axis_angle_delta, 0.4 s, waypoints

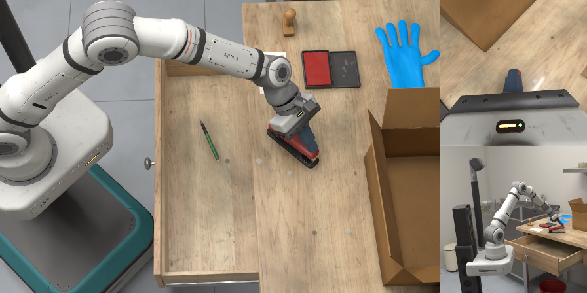R 576 465 245, 64 0 -77, -1 -100 -1, 0. Camera 838 -141 1566, -29 31 -90, 73 68 0

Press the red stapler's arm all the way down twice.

position: 0.4 0.0 -3.6
